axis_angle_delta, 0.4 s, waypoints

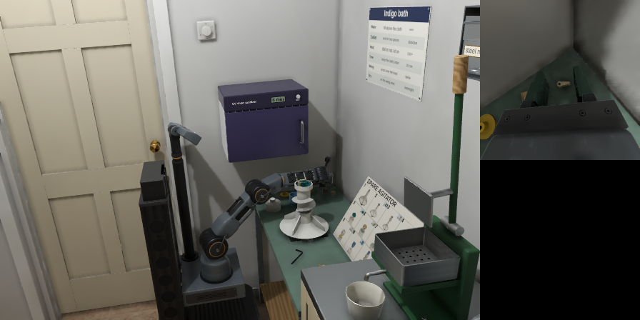R 694 271 74, 40 75 -53, 89 -46 1, 44. Base. Camera 8 -1577 963, 12 93 -36, 99 -15 -6

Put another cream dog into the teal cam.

position: 0.7 1.1 -3.9; rotation: 0.08 0.01 1.00 0.5
